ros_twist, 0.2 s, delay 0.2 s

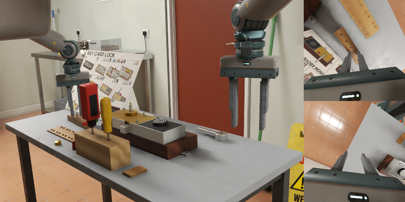R 515 -312 144, 0 0 -100, -34 94 0, 56. L 470 465 41, 0 0 -100, -87 50 0, 23. Base. Camera -209 -780 417, 64 73 -24, 74 -67 -5

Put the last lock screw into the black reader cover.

right_twist: {linear: {x: 0.000, y: 0.000, z: 0.000}, angular: {x: 0.00, y: 0.00, z: 0.00}}
right_gripper: {position: 0.056}
left_twist: {linear: {x: 0.000, y: -0.003, z: 0.024}, angular: {x: 0.00, y: 0.00, z: 0.00}}
left_gripper: {position: 0.000}
cmd_vel: {linear: {x: 0.000, y: 0.000}, angular: {z: 0.00}}
